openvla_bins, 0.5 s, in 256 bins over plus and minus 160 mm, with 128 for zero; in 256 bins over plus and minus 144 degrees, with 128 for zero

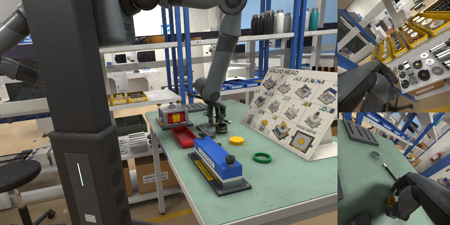R 233 46 1049, 9 96 27, 72 -25 65, 40, tips 17 19 124, 26 75 125, 6 75 125, -13 40 67. L -535 -12 1256, 10 96 27, 46 20 -87, 12, tips 16 -32 123, 25 -61 124, 6 -61 125, -13 -40 67. Base. Camera 377, -8 -96 -28

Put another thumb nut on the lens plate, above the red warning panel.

128 133 129 128 128 128 103 128 130 128 128 127 128 128 127 128 128 128 128 128 128 128 128 128 128 33 128 128 128 128 128 128 128 128 128 128 128 128 128 128 128
